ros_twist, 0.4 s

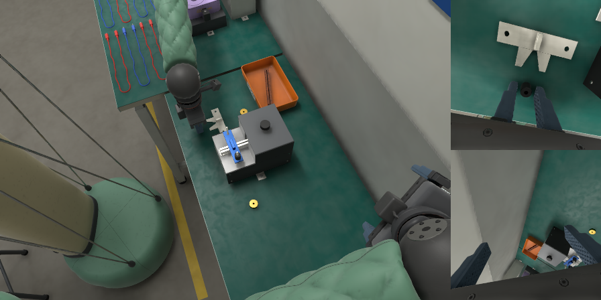R 898 -268 329, 22 56 -80, -61 -56 -56, 110. L 533 112 22, 0 0 -100, 28 -96 0, 26. Base. Camera 666 -416 836, -6 47 -88, 99 -6 -10

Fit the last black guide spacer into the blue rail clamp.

right_twist: {linear: {x: 0.000, y: 0.000, z: 0.000}, angular: {x: 0.00, y: 0.00, z: 0.00}}
right_gripper: {position: 0.110}
left_twist: {linear: {x: -0.002, y: -0.001, z: -0.003}, angular: {x: 0.00, y: 0.00, z: 0.00}}
left_gripper: {position: 0.000}
cmd_vel: {linear: {x: 0.000, y: 0.000}, angular: {z: 0.000}}
